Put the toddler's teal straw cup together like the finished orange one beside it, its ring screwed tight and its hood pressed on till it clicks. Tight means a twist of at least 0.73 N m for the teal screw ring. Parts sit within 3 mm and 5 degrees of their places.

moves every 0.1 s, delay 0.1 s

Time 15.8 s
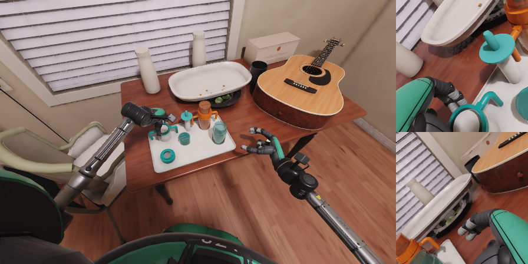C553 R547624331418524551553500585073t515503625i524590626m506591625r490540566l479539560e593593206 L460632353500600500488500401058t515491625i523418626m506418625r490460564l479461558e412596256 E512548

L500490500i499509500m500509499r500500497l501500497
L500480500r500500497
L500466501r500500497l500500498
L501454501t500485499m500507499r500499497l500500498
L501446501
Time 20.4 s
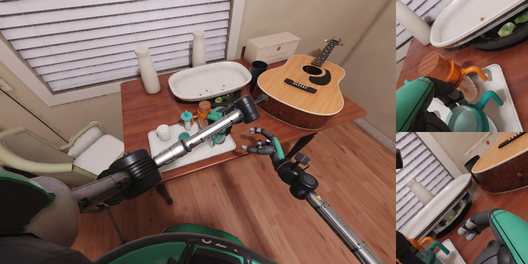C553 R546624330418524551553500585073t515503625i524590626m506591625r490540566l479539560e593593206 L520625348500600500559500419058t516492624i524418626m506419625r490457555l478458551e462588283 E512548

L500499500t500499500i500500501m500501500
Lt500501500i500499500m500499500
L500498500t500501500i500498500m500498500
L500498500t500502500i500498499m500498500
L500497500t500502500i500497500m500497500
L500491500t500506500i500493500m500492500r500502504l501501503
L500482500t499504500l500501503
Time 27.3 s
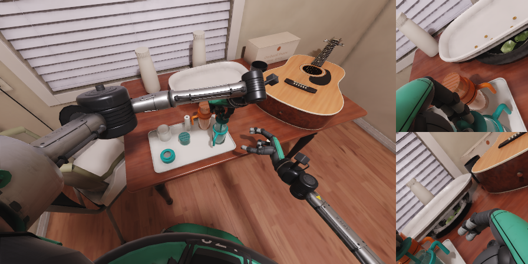C553 R546624330418524551553500585073t515503625i524590626m506591625r490540566l479539560e594593206 L521608347499600500554500416003t515464624i524446625m505446625r490457556l478458551e451560306 E512548

L500502500
hold
hold
L498504501
L496508502
L497511501
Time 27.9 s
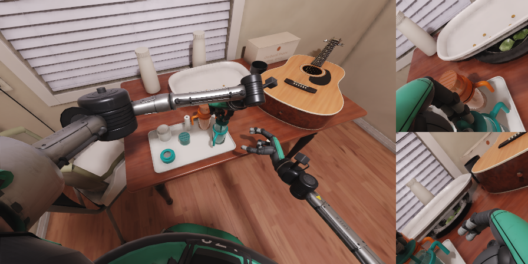C553 R546624330418524551553500585073t515503625i524590626m506591625r490540566l479539560e593593206 L520610347500600500554500416003t515464624i524446625m505446625r490457556l478458551e451561305 E512548

L499511500
L500510499
L500508500
L500507500
L500506500
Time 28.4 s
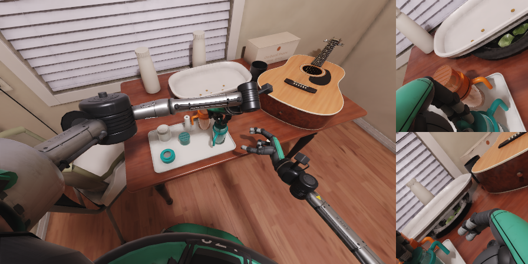C553 R546624330418524551553500585073t515503625i524590626m506591625r490540566l479539560e593593206 L520616348500600500554500416003t515464624i524446625m505446625r490457556l478458551e451563304 E512548

hold
hold
hold
R495504504 L500500500t500494498i499504499m500503499
R489509508500499500500 L500501500t500501500i500501500m500501500
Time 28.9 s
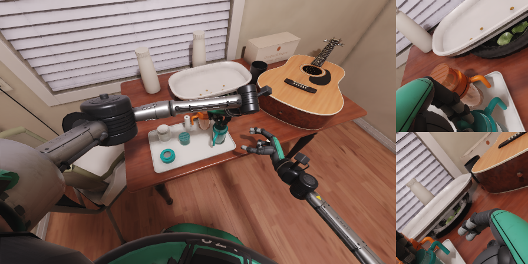C553 R546624330418524551553500585073t515503625i524590626m506591625r490540566l479539560e593593206 L520617348500600500554500416003t515464624i524446625m505446625r490457556l478458551e451564304 E512548

R482514513500498500500 Li500499500m500499500
R478519516500498500500e481512520 L500500500t500501500i500498500m500498500
R476519518500498500500 L500499500t500502500i500497500m500497500
R476516518500498500500 L500497500t500503500i500497500m500497500
R476511516 L500489500t500508500i500489500m500489500r500502503l500501503
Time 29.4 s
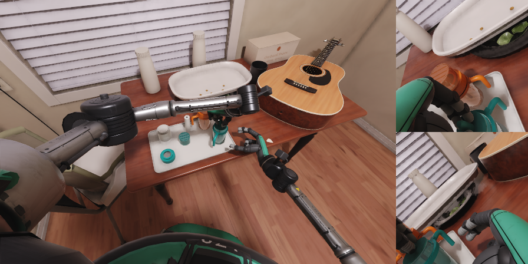C553 R536633338416524549550500587073t515503625i524590626m506591625r490540566l479539560e585598214 L520617348500600500554500416009t515467624i524443626m505443625r490457556l478458551e451564304 E512548

R478507514 L499480499t500513500i500485500m500485500r500501503e497490504
R480503511500500499500 L493471497t500517500i500482500m501482500r500502506l501502506
R483501509 L485471494500498500500t500518500i500483500m501483500l500501504
R485500508 L472490489500496500500t500518500i500483500m501483500r500500504l500500503
R488499507 L461512484499494500500t500514500i500486500m500486500r500500502l500500502
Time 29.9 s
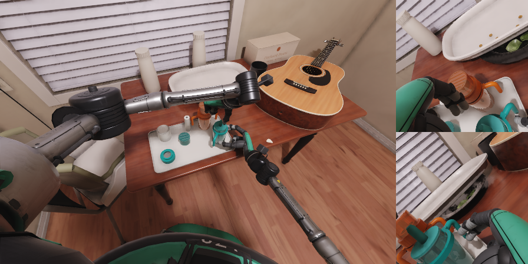C553 R526636345416524548549500587073t515503625i524590626m506591625r490540566l479539560e576602222 L516606346500600501556500417053t515488624i524420626m506420625r490459562l478460557e447560306 E512548

R492500504 L453525482499494500500t500507500r500500502e458512491
L452526481500493500500e458510489
L453525481500493500500r500500501l501500501
L454525481499493501500r500501501
L453526481499494501500
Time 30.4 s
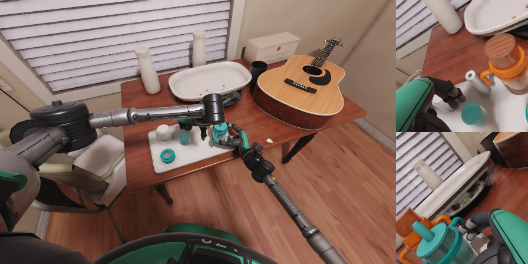C553 R523636346416524548549500587073t515503625i524590626m506591625r490540566l479539560e574602224 L492618337501600501565500424074t515498624i524409626m506409625r490459565l479460559e427566301 E512548

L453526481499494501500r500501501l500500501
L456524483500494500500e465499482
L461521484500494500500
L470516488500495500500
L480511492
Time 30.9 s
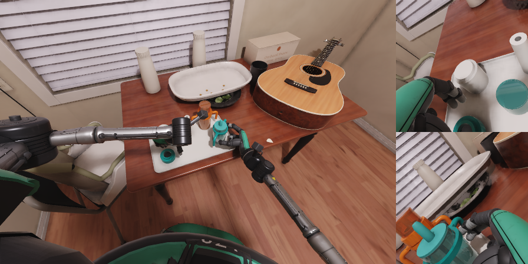C553 R523635346416524548549500587073t515503625i524590626m506591625r490540566l479539560e575602224 L470630328500600500573500431074t515498624i524409626m506409625r490460566l479461560e408567292 E512548

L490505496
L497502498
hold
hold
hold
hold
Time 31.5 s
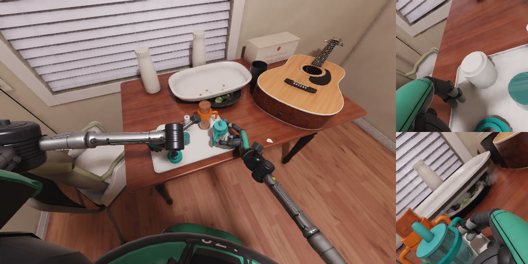C553 R523635346416524548549500587073t515503625i524590626m506591625r490540566l479539560e575602224 L466633327500600500574500432074t515498624i524409626m506409625r490460566l479461560e404567289 E512548

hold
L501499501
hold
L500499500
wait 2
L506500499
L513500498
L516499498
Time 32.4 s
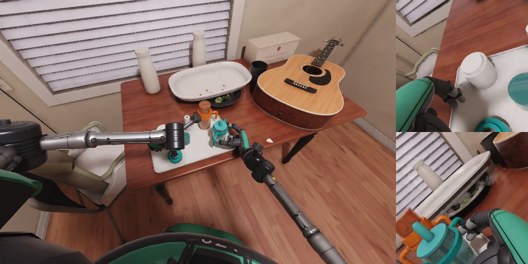C553 R523635346416524548549500587073t515503625i524590626m506591625r490540566l479539560e575602224 L467632327500600500574500432074t515497624i524409626m506409625r490460566l479461560e405567289 E512548

L513499498
L508499499500499500500
hold
hold
hold
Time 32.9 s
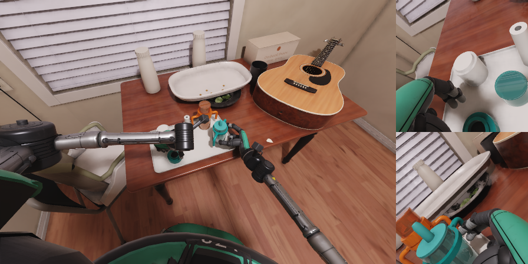C553 R523635346416524548549500587073t515503625i524590626m506591625r490540566l479539560e575602224 L472632326500600500574500433074t515497624i524409626m506409625r490460566l479461560e409569291 E512548

R497499501t500501500i500501500 L500506500
R495499502t500509500i500496500m500495500r500500499l500500499 L500513500
R493499503t500501500i500499500m500498500r500500499l500501500 L500519500
R494500503t500506500i500497500m500496500l500500499 L499519500e504503500
R496500501t500499500m500499500r500500501l500500501 L500518500
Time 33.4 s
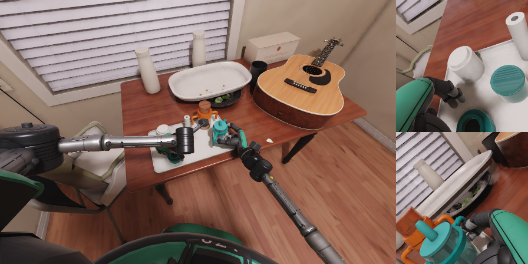C553 R521635347416524548549500587066t515507625i524588626m506588625r490540566l479539559e574602225 L472638326500600500574500433074t515497624i524409626m506409625r490460566l479461560e410571290 E512548

R499500500m500499500 L500514500
Rm500501500 L500508499
hold
L500500500
hold
Rt500502500i500498500m500497500 Lt500497500i500501500m500503500
Rt500507500i500492500m500492500 Lt500492500i500507500m500508500
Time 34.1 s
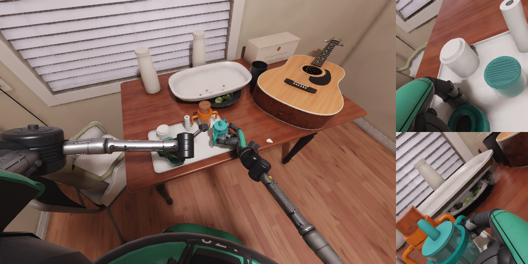C553 R521635347416524548549500587065t515507625i524587626m506587625r490540567l479539560e573602226 L472643326500600500574500433074t515497624i524409626m506409625r490460566l479461560e411572290 E512548

Rt500511500i500489500m500488500 Lt500488500i500510500m500512500
Rt500511500i500489500m500488500 Lt500488500i500510500m500512500
Rt500500499i500500499m500499500r500500499 Lt500489500i500510500m500512500
Rt501519498i499494499m500493498r500500498l500500498 Lt500501500i500504500m500501500
Rt503538491i499485497m499485495r500500497l501500497 Lt501483498i499506499m500508498r500500499l500500499
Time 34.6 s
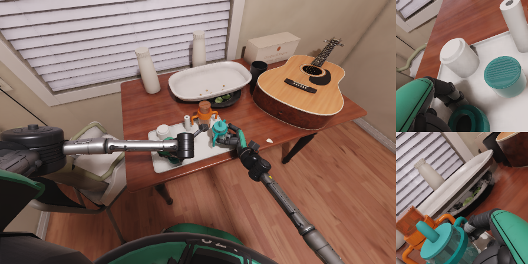C553 R521635347416524548549500587054t515510625i524579626m506580626r490540566l479539560e573602226 L472643326500600500574500433055t515489625i524419626m506419626r490460566l479461560e411572290 E512548

Rt504548484i498477495m499478492r500500497 Lt503463491i498514497m500515495r500500497l500500497
Rm499477492r500500497l501501497 L501499501t505450483i498521495m499522492l501500497
Rt504547483i498474494m500474491r500500497 L506494503500497500500t504452484m499523492r500500497
Rr500500497l500500498 L513487506500494500500t504452483i498526494m499527491r500500497l501499498
Rr500500497l500500498 L522478510500490500500l500500498
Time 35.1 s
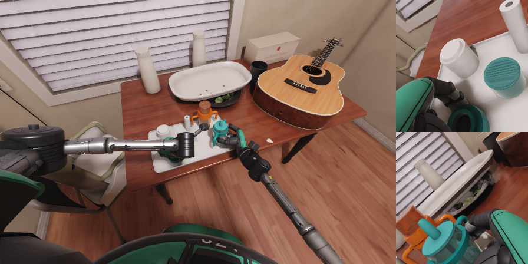C553 R521635347416524548549500587050t516514624i523579625m506580625r490540562l479540556e573602226 L473642327500600500575500434052t516486624i524420625m506419625r490460563l479460557e412572290 E512548

R500499500 L530472514499486500500r500500497l500500498
Rt504548482r500501497l500501498 L536467517499484500500r500500497l500500498e543495521
L538465517500483500500e547474531
L539463518500482500500r500499498l500499498e548456535
Rr500501498l500501498 L538463518500482500500e550452530
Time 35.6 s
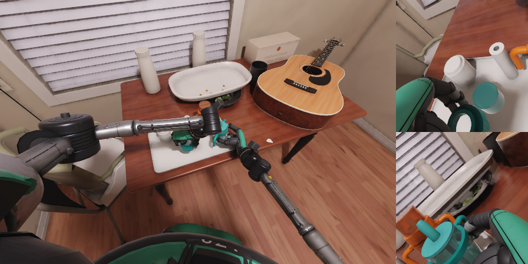C553 R521635347416524548549500587050t515514624i524579625m507580625r490541558l478541553e573602226 L488628333500600500589500454052t516487624i525420625m505419625r490460559l479460553e430569300 E512548

L538463518499482500500e551455521
L538463517499482500500r500499499l500499499e551459512
Rt506547482r499502499 L538463518499482500500e553463504
L537465517500483500500e554468497
L533477516500485500500t503452483r499499499l500500499e552480490
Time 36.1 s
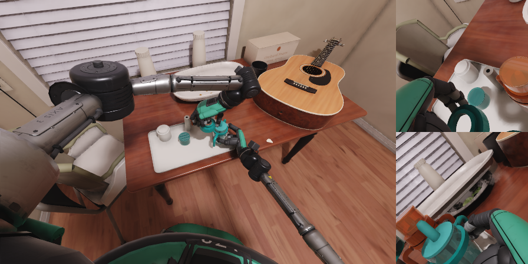C553 R521635347416524548549500587050t515514624i524579625m507580625r490542556l478542551e573602226 L508609343500600500599500485052t516487624i525420625m505419625r490459557l478458552e456547309 E512548

L527491513500487500500e547493485
L515506507
L505514502
L499512501
hold
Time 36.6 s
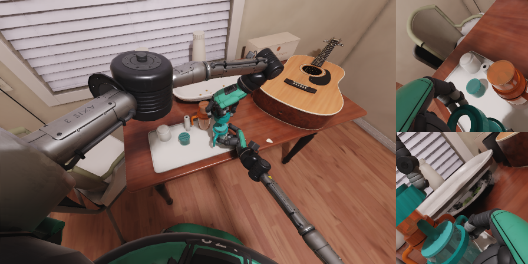C553 R520635347416524548549500587050t516514624i524579625m507580625r490543556l478542551e573602226 L519605348500600499600500503052t515487624i525420625m505419625r490458556l478458551e476543304 E512548

L499500500
hold
L500500500
L500503500
L501507500
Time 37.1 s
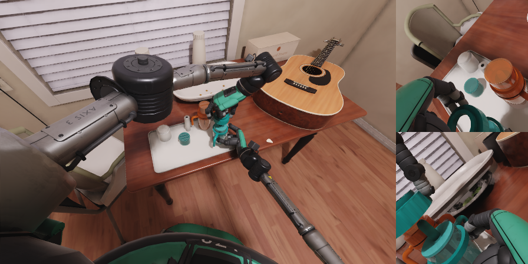C553 R521635347416524548549500587050t516514624i524579625m507580625r490543556l478542551e573602226 L519607348500600500600500503052t515487624i525420625m505419625r490458556l478458551e476544304 E512548

L501512500
L501516500
L500517500
L500514499
L500510499
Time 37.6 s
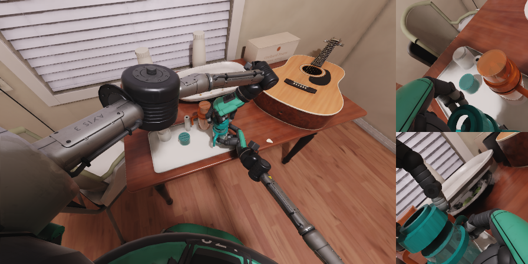C553 R521635347416524548549500587050t516514624i524579625m507580625r490543556l478542551e573602226 L520614348500600500600500503052t515487624i525420625m505419625r490458556l478458551e478547302 E512548

L500508500
L499506500
L500505500
L500504500
Rt506548483m498474491
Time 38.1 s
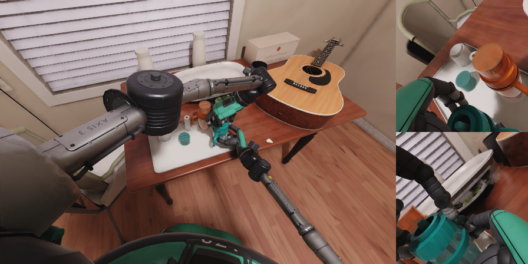C553 R521636347416524548549500587050t516514624i524579625m507580625r490543556l478542551e573602226 L520617348500600500600500503052t514487624i525420625m505419625r490458556l478458551e479550301 E512548

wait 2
L500501499
hold
L501502498
hold
L500503499t506452483i496525495m500527492r500499499
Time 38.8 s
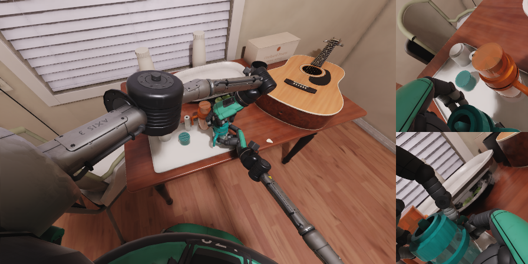C553 R521635347416524548549500587050t516514624i524579625m506580625r490543556l478542551e573602226 L520617348500600500600500503052t514487624i525420625m505419625r490458556l478458551e479550301 E512548

hold
L500502499
hold
hold
L500499499
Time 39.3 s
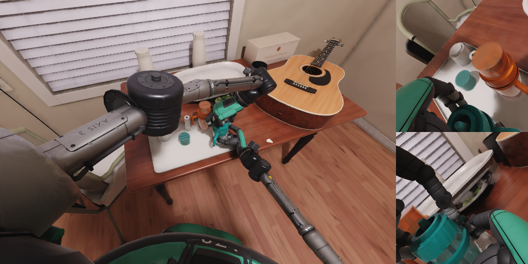C553 R521635347416524548549500587050t516514624i524579625m506580625r490543556l478542551e573602226 L520618348500600500600500503052t515487624i523420625m505419625r490457556l478458551e479550301 E512548

L500496499
hold
hold
L500500500t503452482
hold
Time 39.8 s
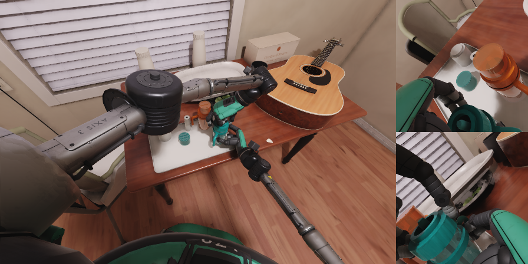C553 R521635347416524548549500587050t517514624i524579625m506579625r490543556l478542551e573602226 L520617348500600500600500503052t516487625i523420625m505420625r490457556l478458551e479549301 E512548

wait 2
L500500500
hold
Rt503548482 L500501500t502452482
L500502500
L500503500
hold
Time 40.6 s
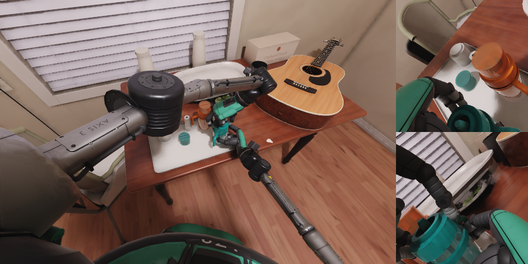C553 R521635347416524548549500587050t516514624i524579625m506579625r490543556l478542551e573602226 L520618348500600500600500503052t514487624i523420625m505419626r490457556l478458551e480550300 E512548

L500501500
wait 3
L499501499
L499502499
L500503500
L500502500500501500500
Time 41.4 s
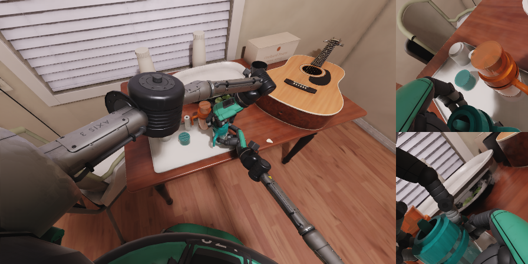C553 R521635347416524548549500587050t516514624i524579625m506580625r490543556l478542551e573602226 L520619348500600500600500503052t513487624i523420625m505419626r490457556l478458551e480550300 E512548

L500501499500510500500
L500501500500522500500e477502511
L500501501500537500500
L500500501501548499500e457499518
L500500501501554499500
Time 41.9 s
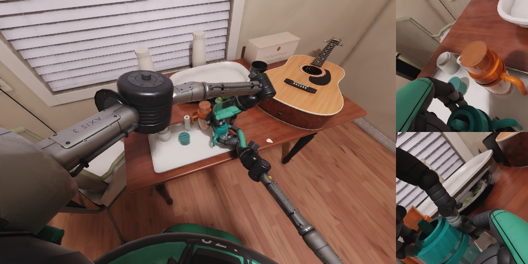C553 R521635347416524548550500587050t515514624i524579625m506580625r490543556l478542551e573602226 L520619348499600500597500474052t513487624i523420625m505419625r490457556l478458551e472551304 E512548

L500499500501555499500
L500499500501555499500e453483511
L500499500501556499500
L500499500501556500500e454482504
L499499500501555500500
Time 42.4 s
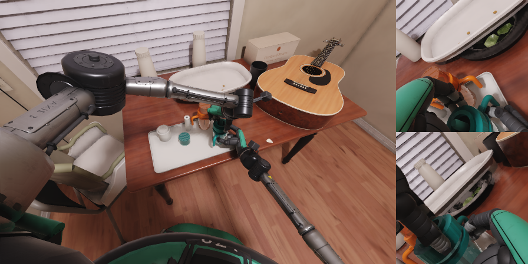C553 R521635347416524548550500587050t516514624i524579625m506580625r490543556l478542551e573602226 L520620348500600500534500406052t513487624i523421625m505420625r490457556l478458551e449545310 E512548

L499498501501555499500e457486498
L499498501501555499500
Rt503547483 L500498501501551499500e474485497
L500498502501547498500
L500498503501541498500t506451483i499524495
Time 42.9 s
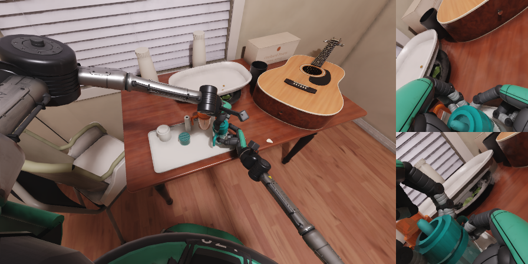C553 R521635347416524548550500587050t516514624i524579625m506580625r490543556l478542551e573602226 L520620348498600499443498418052t513487624i523421625m505420626r490457556l478458551e431538310 E512548

L500498504502534498500
L500498504502528499500
L500498504502526499500e495515498
L501498504501528499500e494535496
L500499504501533499500e498546494
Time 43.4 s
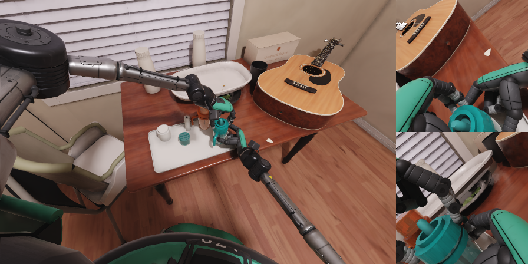C553 R521635347416524548550500587050t516514624i524579625m506580625r490543556l478542551e573602226 L520620348499600500406499465052t517488624i524421626m506421626r490457556l478458551e429535310 E512548

L500499503500536499500t501451483m500524492e508546493
L499501502500542500500
L500501502500548500500
L500501501500546500500t499450482m500524491
L500501500500535500500
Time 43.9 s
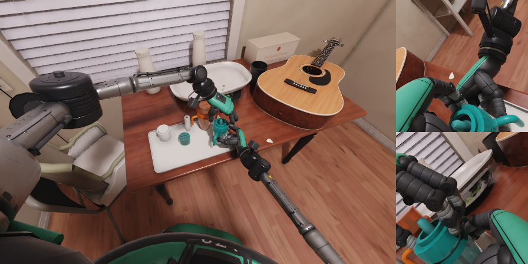C553 R521635348416524548550500587050t517514624i524579625m506580625r490543556l478542551e573602226 L520620348499600500406499534052t518488624i524421626m506421626r490457556l478458551e437554308 E512548

L500501501500521500500
L499501501500510500500
hold
Rt501547483
Lt502452484i497523495m499525492
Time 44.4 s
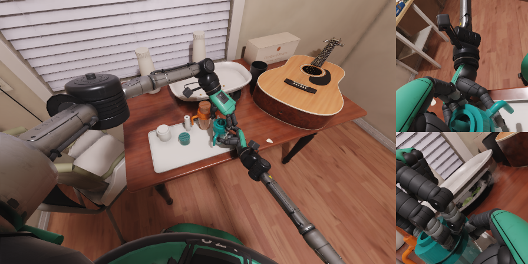C553 R521635348416524548550500587050t517514624i524579625m506580625r490543556l478542551e573602226 L520620348500600499424501565052t515487624i525421626m507420625r490457556l478458551e449555308 E512548

L500500501t500476496i498511498m499512497
L499500499t500501500i499500500m500501500
L499500498i500499500m500499500
L499499498t500501500i500499500m500499500
L500499499500493500500t499501500i500498500m500498500
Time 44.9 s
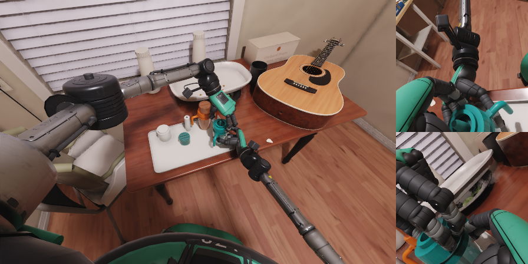C553 R521635347416524548549500587050t515514624i524579625m506580625r490543556l478542551e573602226 L520620347500600500424500565057t516490624i525419626m507418626r490457556l478458551e448555308 E512548

L500498500500483500500t499502500i500497500m500497500
L500498501500469500500t500508500i499491500m500491500r500501502l500501501e463497499
L500498500500456500500t500510500i499487500m499487500r500502506l501502506
L500498499500452499500t500507500i499491500m499491500r500501504l501501504
L501498499500456498500i500498500m499498500r500501507l501501503
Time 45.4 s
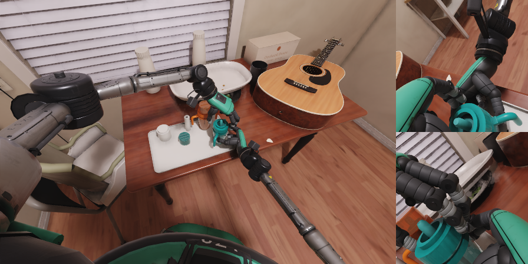C553 R521635347416524548549500587050t514514624i524579625m506580625r490543556l478542551e573602226 L520619347499600500402499520077t515499624i524407626m507406626r490459559l478460554e434553308 E512548

L502498499500460499500i500502500m500503500l501502503e480481499
L502499499499463499500t500499500r500501505
L502499498499465499500r500500502l500500502
L501500498499465499500l500500501
L501500499499462500500l500499501
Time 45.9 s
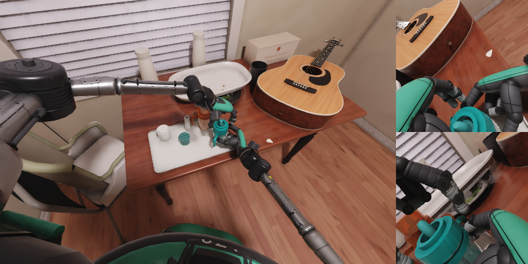C553 R521635347416524548549500587050t514514624i524578625m506580625r490543556l478542551e573602226 L520620347499600500412499453077t515499624i524407626m507408626r490460566l479462558e424546307 E512548

L501499500499457500500
L502500501499452500500l500499501
L502500502500447501500
L501501502500445501500e538515503
L500500501499444501500
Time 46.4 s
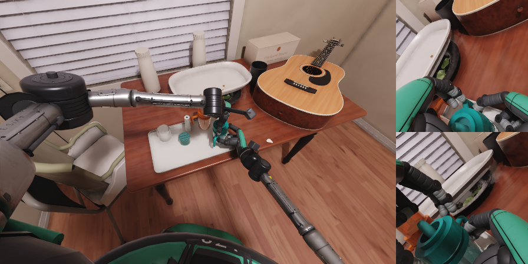C553 R521635347416524548549500587050t514514624i524578625m506580625r490543556l478542551e573602226 L521619347501600500475500403077t515499624i524407626m507408626r490460566l478461559e430553307 E512548

L499500501499444501500e548512500
L499502500499444502500
Rt505548483 L499501500499444502500
L499502499498444501500e553509489
L498501499498448501500
